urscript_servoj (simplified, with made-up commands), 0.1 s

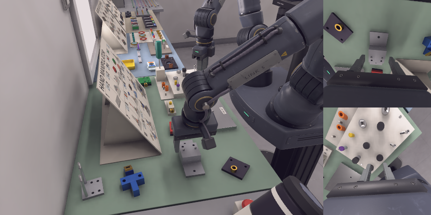R joints -4 9 14 133 -29 49 -96, 294 -162 867, 0 0 -100, -70 -71 0, 35. L joints 23 27 15 101 -15 53 -91, 451 262 843, 0 -26 -97, 100 1 0, 71. Torso joints 429. Base. Camera 587 753 1323, -10 -82 -56, -99 14 -4
right: servoj([-0.0733, 0.1541, 0.2513, 2.3218, -0.4983, 0.8531, -1.6757])
right: rq_move(174)
left: servoj([0.4057, 0.4709, 0.2541, 1.7595, -0.2552, 0.9235, -1.5853])
left: rq_move(91)
set_torso([0.429])
set_base([0.000, 0.000, 0.0000])

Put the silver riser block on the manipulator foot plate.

left: servoj([0.4036, 0.4794, 0.2518, 1.7644, -0.2589, 0.9106, -1.5814])
set_base([0.000, 0.000, -0.0001])
